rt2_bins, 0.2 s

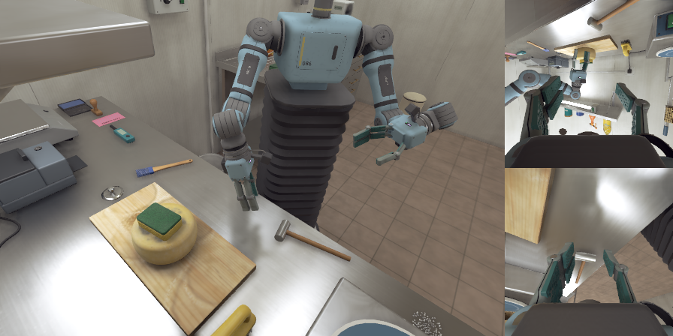R 503 -258 111, 12 29 -95, -96 28 -4, 50. L 462 60 247, 23 -91 -34, 97 25 -1, 90. Camera 1026 -328 639, -78 10 -62, 8 100 5

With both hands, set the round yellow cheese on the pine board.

0 105 98 121 130 124 145 148 128 128 128 128 128 128 64
